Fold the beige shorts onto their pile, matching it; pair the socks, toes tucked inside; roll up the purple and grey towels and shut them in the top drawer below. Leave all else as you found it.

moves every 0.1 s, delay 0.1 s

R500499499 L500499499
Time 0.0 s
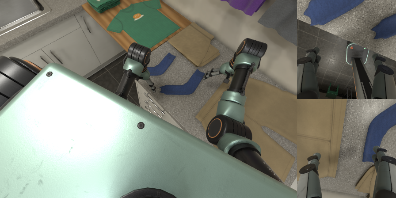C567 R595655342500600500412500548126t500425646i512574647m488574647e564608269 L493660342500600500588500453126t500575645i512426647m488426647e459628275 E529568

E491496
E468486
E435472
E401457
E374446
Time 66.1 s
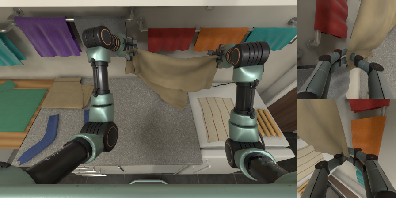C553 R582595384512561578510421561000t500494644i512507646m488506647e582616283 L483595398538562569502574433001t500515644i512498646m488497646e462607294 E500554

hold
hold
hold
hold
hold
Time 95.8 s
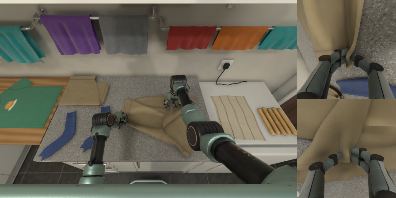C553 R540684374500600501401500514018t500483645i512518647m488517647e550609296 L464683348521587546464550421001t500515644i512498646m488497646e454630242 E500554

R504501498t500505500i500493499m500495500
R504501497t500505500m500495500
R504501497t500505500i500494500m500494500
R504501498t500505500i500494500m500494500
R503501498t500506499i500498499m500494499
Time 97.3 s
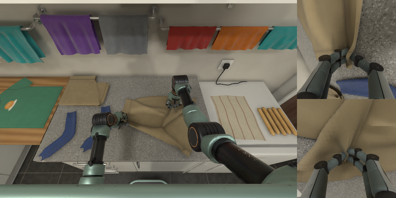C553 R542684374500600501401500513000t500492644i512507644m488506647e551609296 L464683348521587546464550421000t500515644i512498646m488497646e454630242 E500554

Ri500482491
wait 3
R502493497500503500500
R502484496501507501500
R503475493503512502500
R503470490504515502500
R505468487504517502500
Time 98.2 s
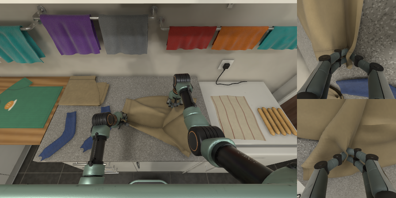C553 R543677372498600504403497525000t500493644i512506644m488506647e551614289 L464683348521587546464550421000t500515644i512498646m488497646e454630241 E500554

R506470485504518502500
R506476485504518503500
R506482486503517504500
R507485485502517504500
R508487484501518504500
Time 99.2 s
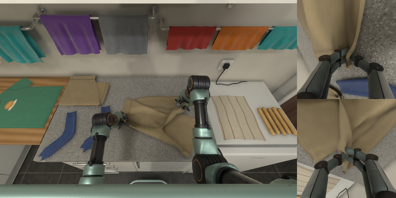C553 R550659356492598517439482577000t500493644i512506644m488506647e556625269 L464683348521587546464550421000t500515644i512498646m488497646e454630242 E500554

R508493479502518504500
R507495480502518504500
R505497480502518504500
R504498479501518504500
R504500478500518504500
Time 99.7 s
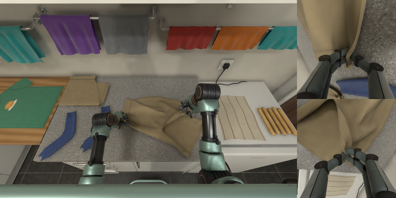C553 R554656345492597524471475592000t500493644i512506644m488506647e559629257 L464683348521587546464550421000t500515644i512498646m488497646e454630242 E500554

R504501478499518503500
R503502478499518503500
R502503478500518504500
R502504478500518504500
R502506478500518503500
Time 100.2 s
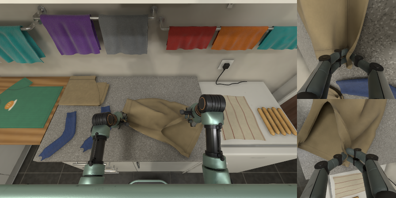C553 R556657335493597525501475597000t500493644i512506644m488506647e559630245 L464683348521587546464550421000t500515644i512498646m488497646e454630242 E500554

R501507479500517503500
R501507482500514503500
R501505488500509502500
R500503493500505501500
hold
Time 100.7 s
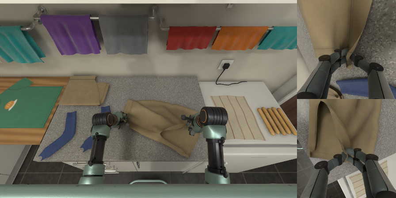C553 R557661327495596527525476594000t500494644i512506644m488506647e558630236 L464683348521587546464550421000t500515644i512498646m488497646e454630242 E500554

R500499499
hold
hold
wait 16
R499502494500502500500
R499505488500504501500
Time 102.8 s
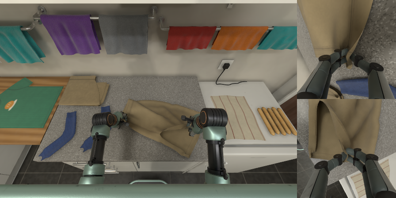C553 R557661327495596527526475593000t500494644i512506644m488506647e558630235 L464683348521587546464550421000t500515644i512498646m488497646e454630242 E500554

R499509482500506502500
R499511479500508502500
R498513477500509502500
R498513477500509502500
R498514478500509503500
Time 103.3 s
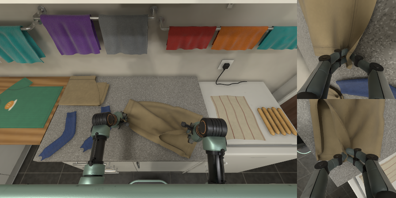C553 R556667317495596527539477589000t500494644i512506644m488506647e555627222 L464683348521587546464550421000t500515644i512498646m488497646e453630242 E500554

R497515479500508503500
R497516479500506502500
R497516479499504501500
R497517480499503501500
R497516481500503502500
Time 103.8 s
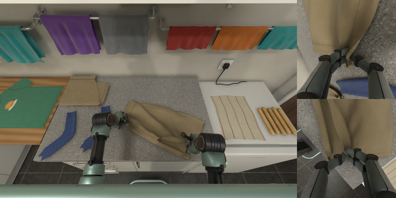C553 R555675307495596527549479584000t500494644i512506644m488506647e553623211 L464683349521587546464550421000t500515644i512498646m488497646e454630242 E500554

R497513485500503502500
R498509489500502502500
R499505494
hold
hold
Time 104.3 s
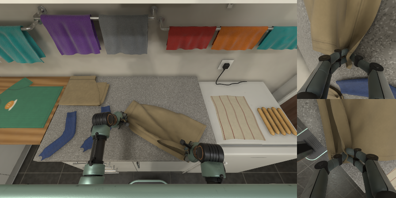C553 R553681302493596527553480583000t500494644i512506644m488506647e554621206 L464683349521587546464550421000t500515644i512498646m488497646e454630243 E500554

hold
hold
R499499497499500500500
R498499495497499501500
R496500493495499502500
R496500492494499502500
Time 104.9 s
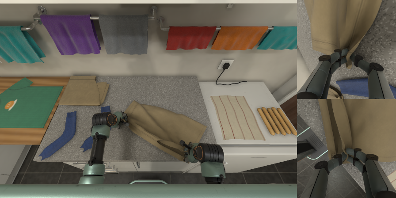C553 R553681300492597523552484584000t500494644i512506644m488506647e554621207 L464683349521587546464550421000t500515644i512498646m488497646e454630243 E500554

R495500491494499502500
R495499491494499502500
R496500493495499502500
R498500495496500502500
R499500496498500501500
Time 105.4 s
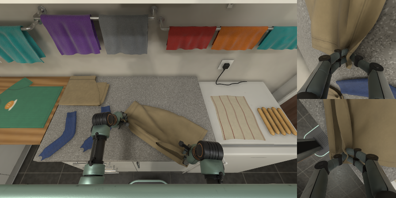C553 R551681296488598514552494585000t500494644i512506644m488506647e554622209 L464683349521587546464550421000t500515644i512498646m488497646e454630242 E500554

hold
hold
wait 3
R500500498t500522486i500486493m500479488
R499500497499500501500t500506495i500500498m500496495
R498500496t500485501i500516502m500515499
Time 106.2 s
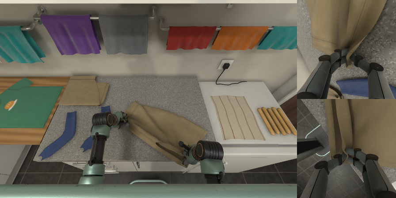C553 R550681296488598513552495586000t500493644i512506644m488506647e554622208 L464683349521587546464550421000t500515644i512498646m488497646e454630242 E500554

R498500496499500501500t500478502i500521503m500521500
R498499496499500501500t500476503i500521503m500523501
R498499497498500501500t500487501i500511501m500513501
R498499497t500496500i500504500m500504500
R498500497499500501500
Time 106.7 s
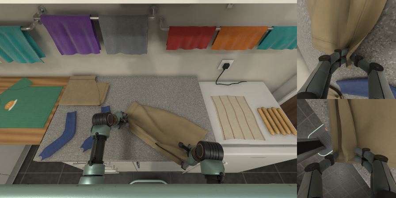C553 R549682294486599511552498586042t500470646i512529647m488529647e553622209 L464683349521587546464550421000t500515644i512498646m488497646e453630243 E500554

R498500497499500501500t500501500i500499500
R498500497499500501500
R498499497499500501500
R498499496499500501500
R499499496499500501500
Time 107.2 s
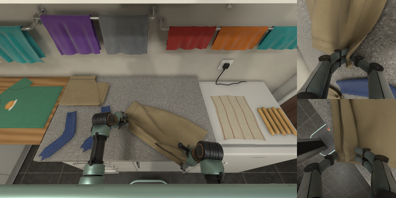C553 R548682293485598509552500586040t500471646i512528647m488528647e553622208 L464683349521587546464550421000t500515644i512498646m488497646e453630243 E500554

R499500497499500501500
R499500498
hold
hold
R500493499 Lt500476487i500519488m500520488
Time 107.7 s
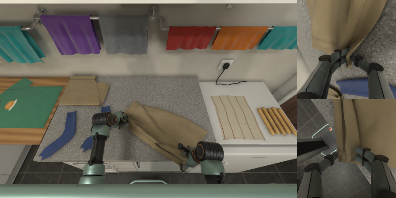C553 R548682292484598508552502586040t500471646i512528647m488528647e554622208 L464683349521587546464550421000t500515644i512498646m488497646e453630243 E500554

R500486499 L500500499500500499500t500487495i500505495m500506495
R500478499500500501500 Lt500500501i500489499m500490499
R499474499500499501500 L499500499500501500500t500505502i500484501m500485500
R500474500501497501500 L498498497497502502500t500507502i500484501m500485500
R502476502502494500500 L496497494494503503500t500507502m500489501
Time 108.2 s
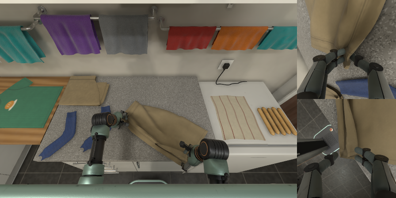C553 R548671292482598508550502587040t500471646i512528647m488528647e553622208 L464683348521587544463549421016t500518645i512484646m488484646e453630243 E500554

R506480506503489497500 L493496490491504505500t500506501i500496500m500496500
R509482510504486495500 L491497486488505507500t500504501m500500501
R512485514505485493500 L490497485487504507500t500501500i500501500
R515487518505486493500 L491496485488504506500t500495499i500502500m500502500
R517489519504488494500 L494490490491503504500t500489497i500506499m500506498
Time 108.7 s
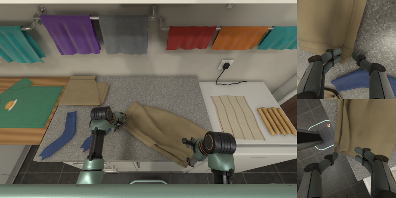C553 R553662298489599512528491595040t500471646i512528647m488528647e556625214 L460682341514596525453528416024t500522646i512480646m488480647e453630247 E500554

R517491519504490496500 L498483496495501501500t500499500i500500501m500501500
R518492519503490497500 L501479499
R518492519503491497500 L501478499498501499500i500498501
R518492519503491497500 L500477499499503499500i500499500m500499500
R517493520503492497500 L499478498500506500500
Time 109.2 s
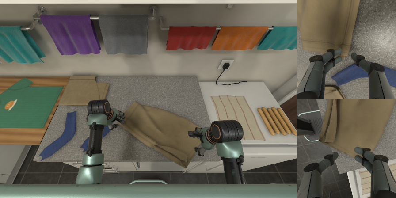C553 R562658309493598516510485598040t500471646i512528647m488528647e574627225 L459672340515597519451524416022t500520646i512481647m488481647e452629251 E500554

R517493520503492498500 L499480494500509501500
R517493520503492498500 L500480490501512501500
R518494520503492498500 L500482487502513501500
R518495519503493498500 L500485484502512501500
R518495520503493497500 L499486482502511501500
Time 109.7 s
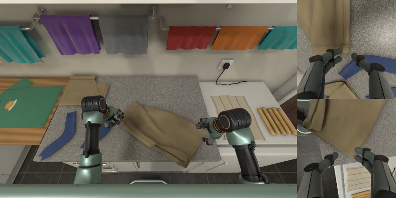C553 R571656320494598520496480598040t500471646i512528647m488528647e591624235 L459663335516597518435525428022t500520646i512481647m488481647e453629248 E500554

R517495520503494497500 L499487483502511501500
R517495520502493498500 L499490485501509500500
R516496519502494498500 L499493490501506500500
R513497515502495498500 L499497494
R509497511502496499500
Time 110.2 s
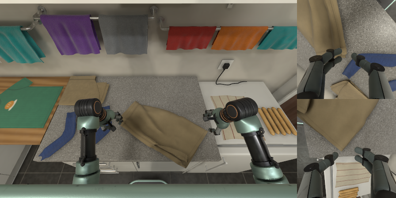C553 R580654331496597523483476596040t500471646i512528647m488528647e600621243 L459658329518597518426526438022t500520646i512481647m488481647e453630244 E500554

R505497505
hold
hold
hold
hold
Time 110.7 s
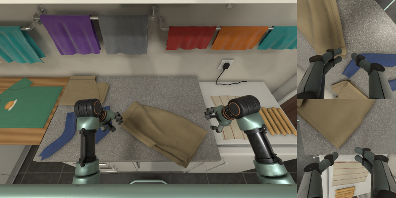C553 R581653332495597524482476595040t500471646i512528647m488528647e602620244 L459659329518597518426525438022t500520646i512481647m488481647e453630244 E500554

hold
R499500499
R498499499 L498500500
hold
L499499499
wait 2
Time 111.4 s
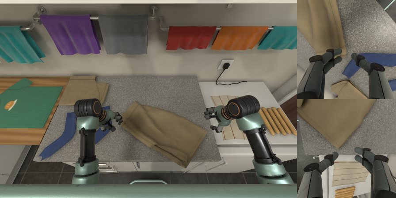C553 R581653332495597524482476595040t500471646i512528647m488528647e601620244 L459659329518597518426526438022t500520646i512481647m488481647e453630244 E500554

B499498501
B497490505
B493479510
B489467516
B486457521
